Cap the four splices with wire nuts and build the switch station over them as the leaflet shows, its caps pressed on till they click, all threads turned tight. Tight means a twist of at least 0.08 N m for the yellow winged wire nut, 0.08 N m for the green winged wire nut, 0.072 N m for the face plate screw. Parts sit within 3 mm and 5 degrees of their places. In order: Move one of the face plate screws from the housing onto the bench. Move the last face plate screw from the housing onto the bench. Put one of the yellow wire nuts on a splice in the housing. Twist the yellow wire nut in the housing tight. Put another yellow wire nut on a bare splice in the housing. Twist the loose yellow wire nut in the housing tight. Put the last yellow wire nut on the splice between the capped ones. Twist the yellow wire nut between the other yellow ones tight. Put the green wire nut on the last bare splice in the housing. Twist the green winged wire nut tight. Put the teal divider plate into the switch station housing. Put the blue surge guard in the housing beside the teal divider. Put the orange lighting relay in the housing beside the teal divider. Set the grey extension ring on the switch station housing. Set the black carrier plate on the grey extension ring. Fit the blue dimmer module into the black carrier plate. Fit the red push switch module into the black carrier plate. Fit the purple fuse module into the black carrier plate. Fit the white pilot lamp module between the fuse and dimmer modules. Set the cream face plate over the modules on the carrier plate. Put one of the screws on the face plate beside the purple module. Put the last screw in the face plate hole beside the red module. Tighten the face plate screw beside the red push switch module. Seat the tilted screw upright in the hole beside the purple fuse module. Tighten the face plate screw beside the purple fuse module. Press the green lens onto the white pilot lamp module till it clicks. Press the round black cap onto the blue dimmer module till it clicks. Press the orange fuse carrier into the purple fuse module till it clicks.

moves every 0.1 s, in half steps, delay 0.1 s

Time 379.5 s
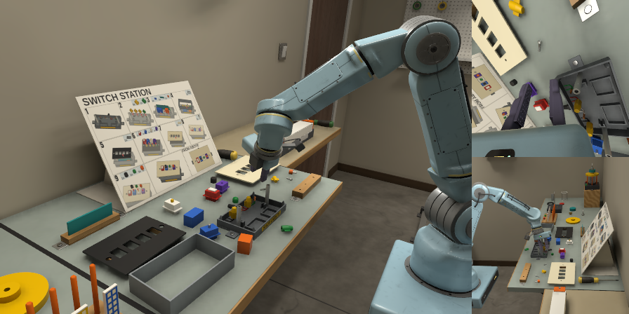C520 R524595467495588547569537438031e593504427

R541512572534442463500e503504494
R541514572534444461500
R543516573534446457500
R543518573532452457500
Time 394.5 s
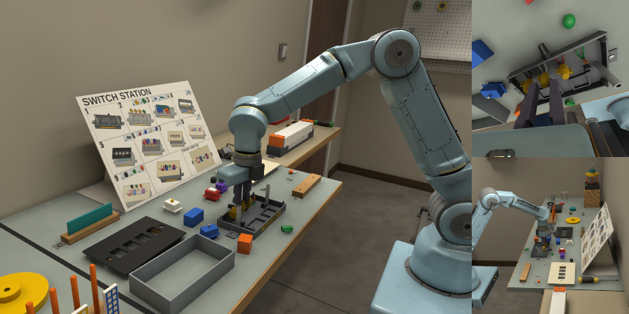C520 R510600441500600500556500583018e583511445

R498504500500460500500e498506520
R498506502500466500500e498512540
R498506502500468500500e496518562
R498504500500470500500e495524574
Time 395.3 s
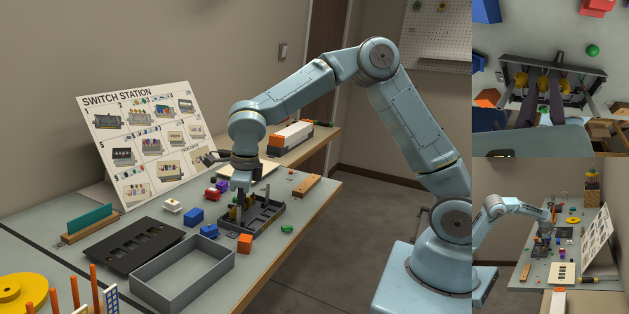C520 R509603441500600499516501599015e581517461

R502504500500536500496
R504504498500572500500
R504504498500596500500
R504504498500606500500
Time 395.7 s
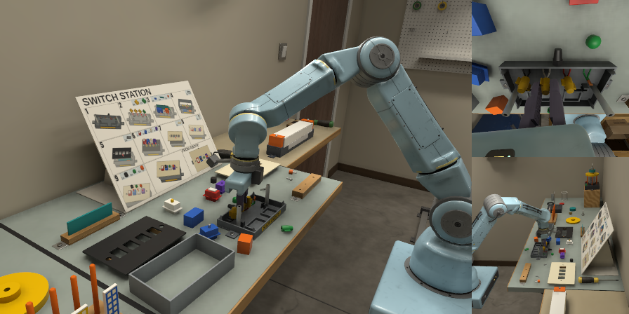C520 R510603440499600499549501587013e581516458

R504504496500610500500
R502504496500614498500
R502504496500612498500
R500502496502614500500
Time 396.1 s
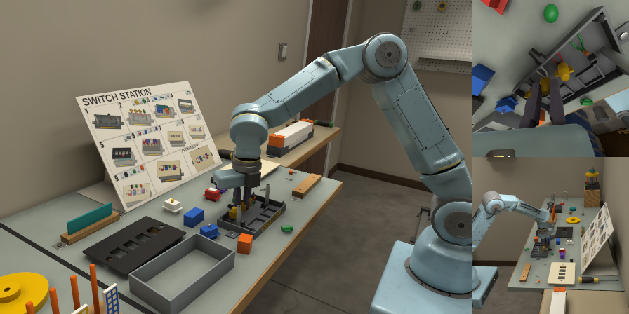C520 R511604439500600499597500524013e582513451

R498502496502612500500
R496502496500610500500
R496502496500610500500
R494502497502610500508
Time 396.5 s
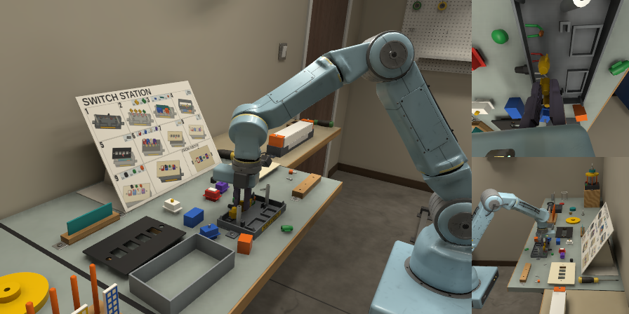C520 R510604438500600499584500445013e581512445

R494502497500612500500
R492502499500614500500
R492502501500612500500
R492502503500614500500
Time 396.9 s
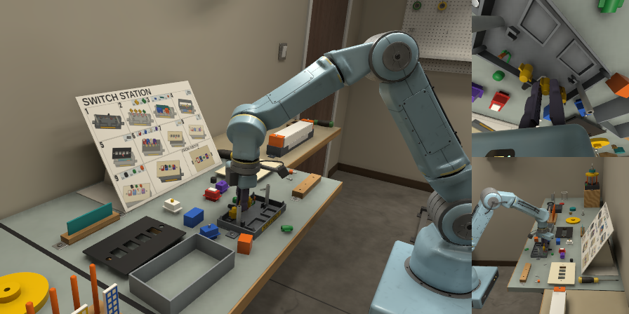C520 R509604437500600499516499401013e580512438

R492502503500616500500
R493502505500616500500
R493502507500616500500
R495502508500618500500
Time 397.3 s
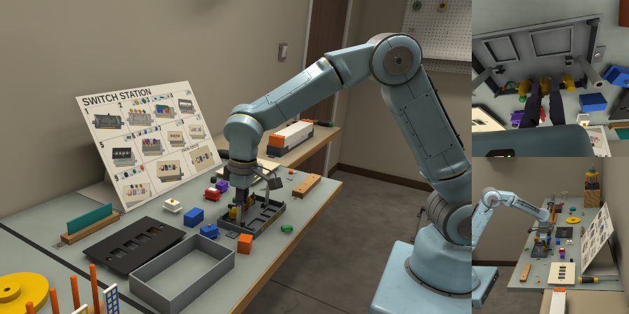C520 R508604437500600499436499423013e579512432

R495502508500616500500
R497502510500616500500
R499502510500616500500
R501502510500618500500
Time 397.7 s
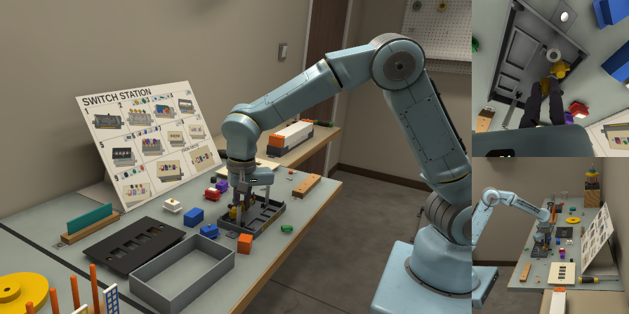C520 R507604439500600499400500498013e578513426

R501502508500616500500
R503500508500616500500
R505500507500618500500
R505500507500614500500
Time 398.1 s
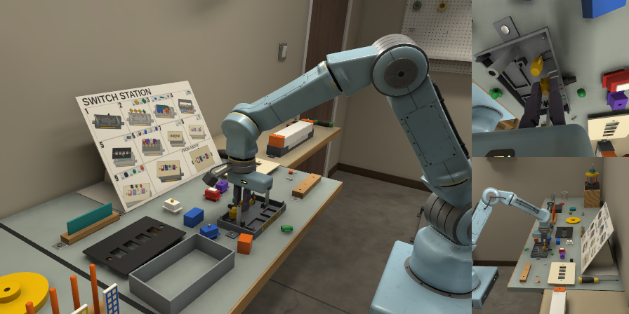C520 R508604440500600499435501576013e577515419

R506500505500612500500
R506500503500604500500
R504500502502584500500
R502500502502544500500
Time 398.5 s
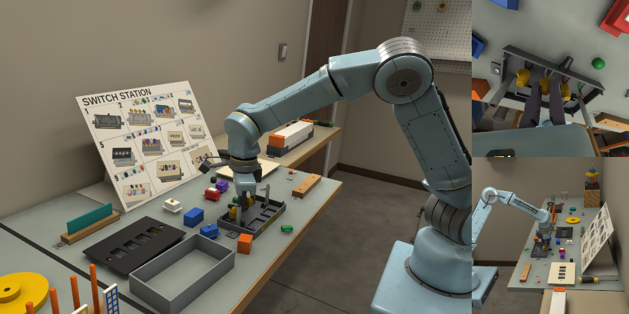C520 R509604440500600499507501600013e576517411

hold
hold
R500498504500498500510
R499496506500492500505
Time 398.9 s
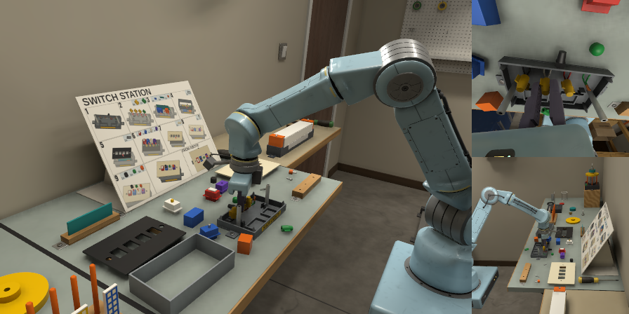C520 R509604440500600500519500598014e576517411

R498484504500462500500
R494476501500426502500
R492482499500402502500
R492494497500390500500
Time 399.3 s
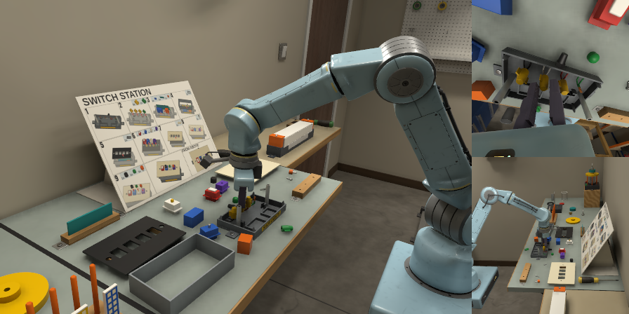C520 R508601441500600499482501598018e578514416

R492498495500386500500
R492500495500384500500
R495500491500384500500
R497500492500384500500
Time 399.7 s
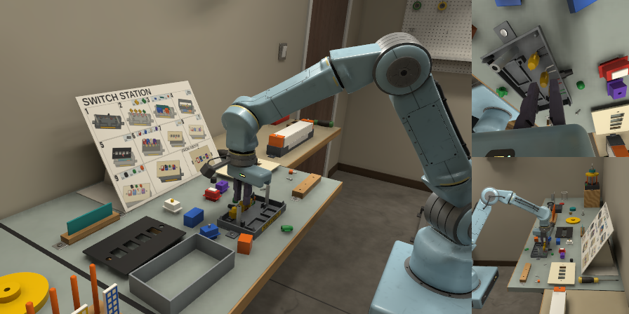C520 R507600440500600499414500551018e579513424

R499500492500384500500
R499500492500384500500
R501500490500386500500
R505500490500386500500
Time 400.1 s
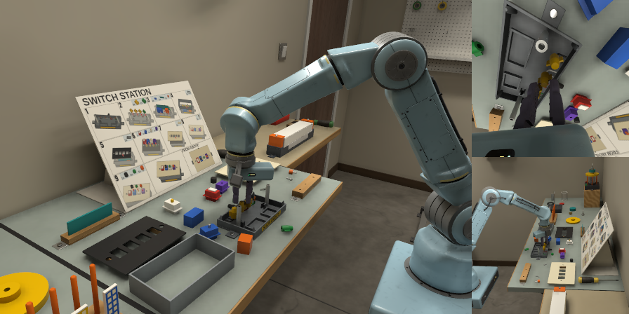C520 R507600438500600499406500466018e579512430

R507500493500386500500
R507500495500384500500
R508502497500388500500
R508502497500390500500
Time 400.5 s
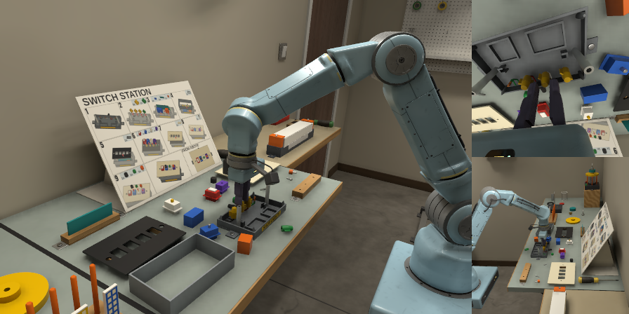C520 R508600437500600500464500407018e581511435

R508500499500390500500
R508500501500390500500
R508500505500392500500
R508500505500392500500
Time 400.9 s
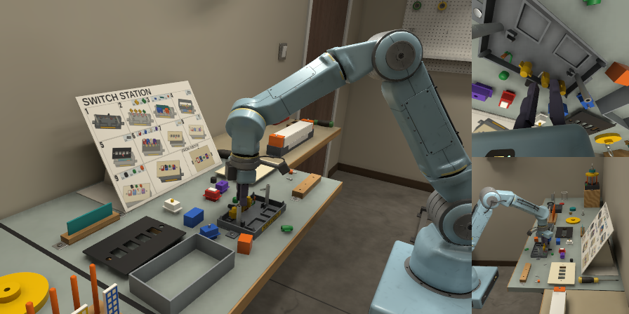C520 R510600437500600500545500410018e582511441

R507500507500392500500
R505500507500388500500
R503500508500390500500
R501502508498392500500
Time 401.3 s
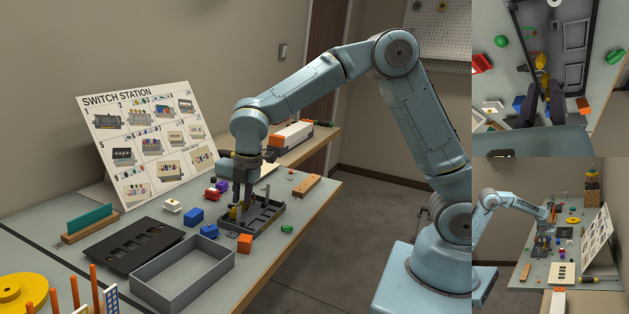C520 R511600438500600500596500472018e583511447

R499502508498392500500
R497500508500392500500
R497500508500392500500
R495500508500390500500
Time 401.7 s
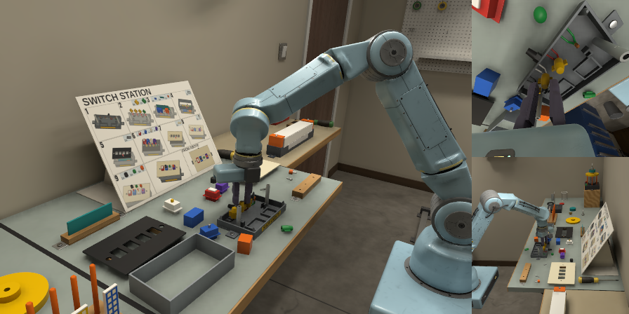C520 R511600440500600500586500550018e583513454

R493502507500392500500
R494504503500400500500
R494510503500420500500
R496518502500458500500
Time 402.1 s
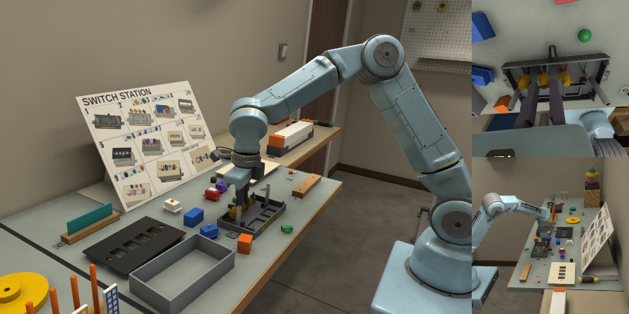C520 R510601441500600500527501596018e582516460

R498522498500488498494
hold
R500502496500514500500
R502502500500550502497
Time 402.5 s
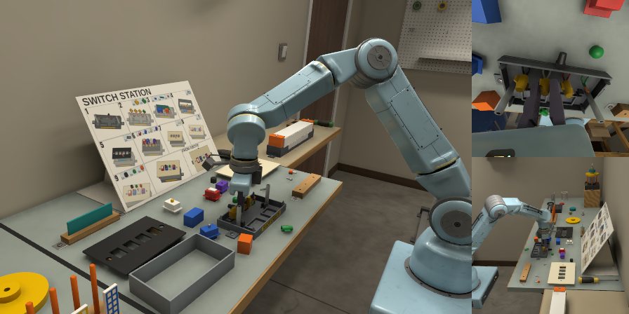C520 R509604440500600500517500599014e580517461

R504502498500584500500
R504502498500602500500
R504502496500608500500
R504502496500610500500
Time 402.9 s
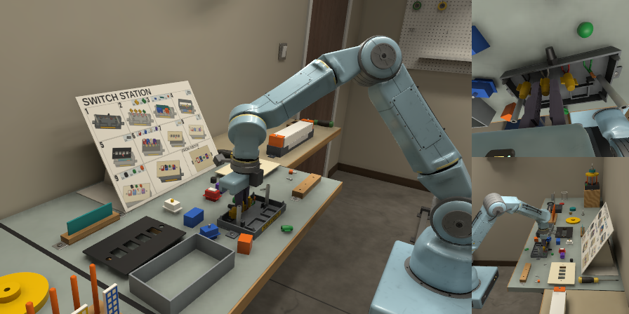C520 R510604440500600499571501570013e581515455

R502502496502610500500
R501500494502610500500
R501500494500610500500
R498500496500610500500
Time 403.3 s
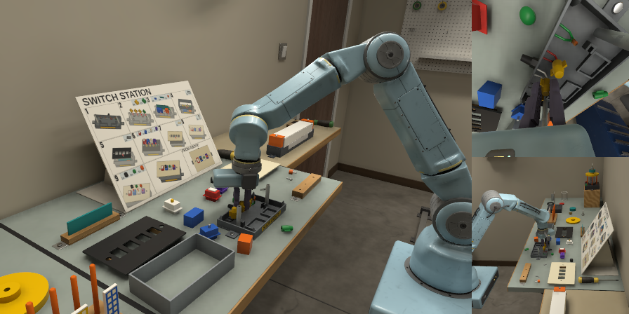C520 R511604439500600499600500495013e582513448

R496500496500610500500
R494500495500612500500
R494500497502610500500
R494500497502610500500e494498461
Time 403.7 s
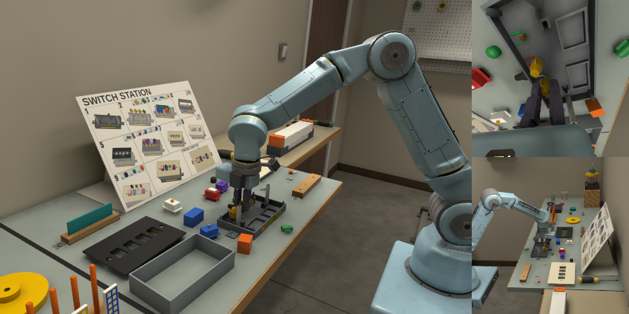C520 R510604437500600499564499423013e581512442

R492500499500610500500
R492500501500612500500
R492500503500612500500
R491500505500616500500
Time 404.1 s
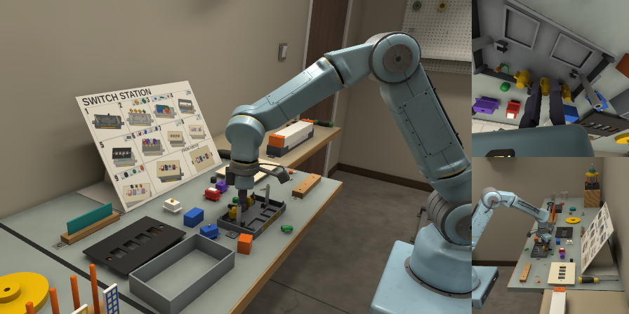C520 R509605437500600499487499401013e580512435

R493500505500616500500
R493500507500616500500
R495500508500616500500
R497500510500616498500
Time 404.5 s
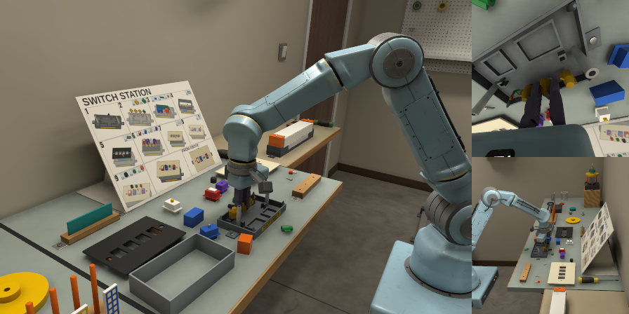C520 R508605438500600499416499446013e578513428

R497500510500616498500
R499500510500614500500
R501500510500614500500
R503500508500616500500
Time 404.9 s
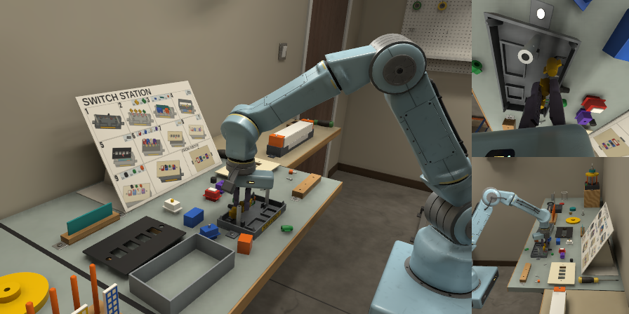C520 R507605439500600499404500529013e577514422

R505500509500614500500
R505500507500616498500
R506500505500616498500
R506500505500608500500
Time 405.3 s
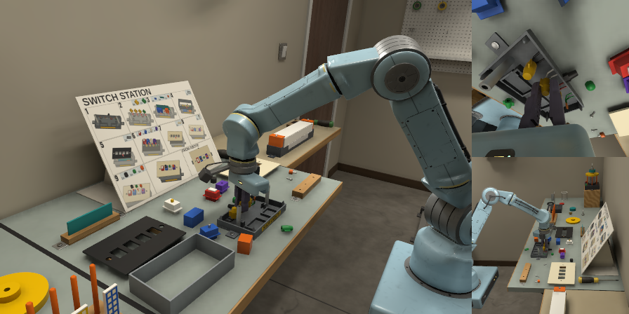C520 R508605440500600499460501592013e576516414

R506498503500598500500e494514457
R504498502500568500500
R502498502502528500500
hold
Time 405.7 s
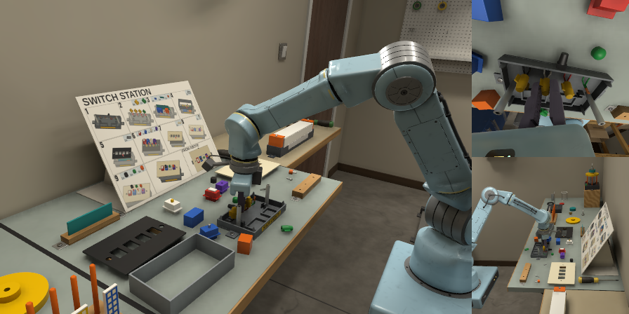C520 R509605440500600499519501598013e575518408

hold
R500498504500498500505
R499494506500492500500
R497484506500462500500
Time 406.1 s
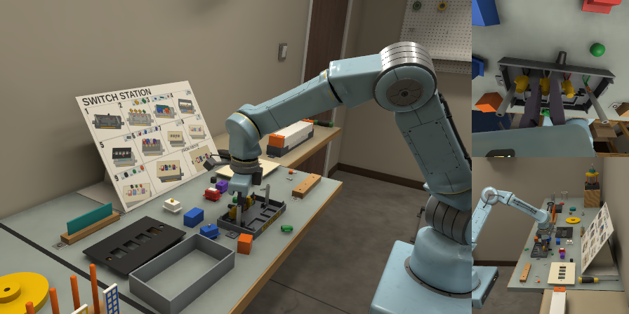C520 R509604441500600500519500598018e575518408

R496476500500426500500
R494482499500404500500
R492494497500394500500
R490500495500388500500
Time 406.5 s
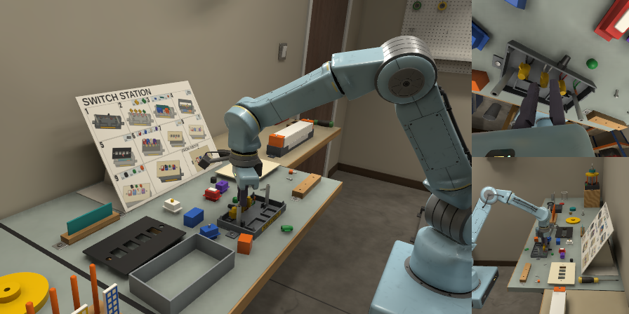C520 R508601441500600499463500593018e577515416

R492500495500388500500
R495500493500386500500
R497502492500386500500
R499500492500386500500
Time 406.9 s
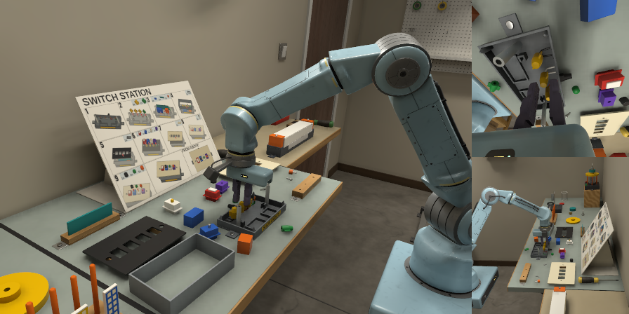C520 R507601440500600499406500534018e578513423

R501500492500388500500
R501500492500390500500
R503500490500388500500
R505500492500390500500
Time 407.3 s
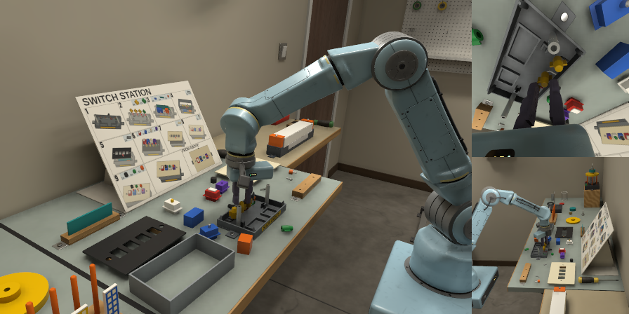C520 R507601438500600499412500453018e579512429

R507500495500388500500
R508504497500396500500
R506508497500410500500
R504516498500446502500
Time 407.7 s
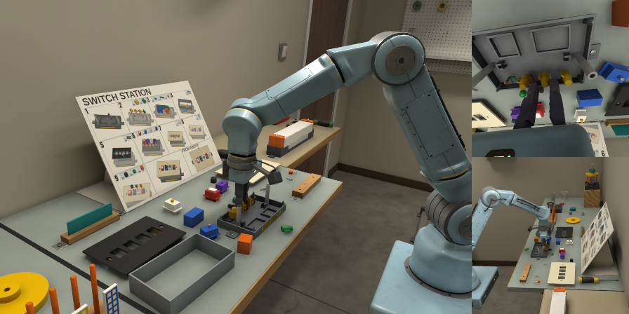C520 R508601437500600499472499404018e580511434

R502522500500482500494
R502516502500498500500
R500506504500506500500
R498502504500532500497
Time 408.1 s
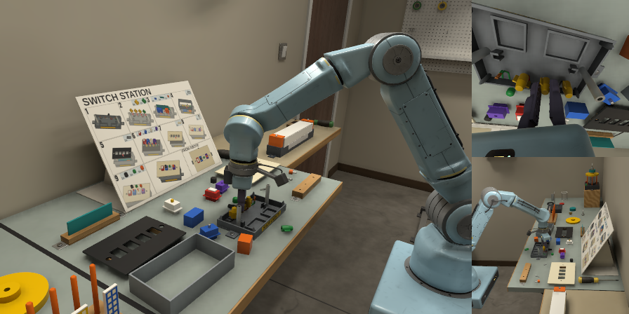C520 R509604437500600499487499401014e580512435

R496502504500562500500
R496502504500582500500
R495502506500592500500
R495502506500588500500
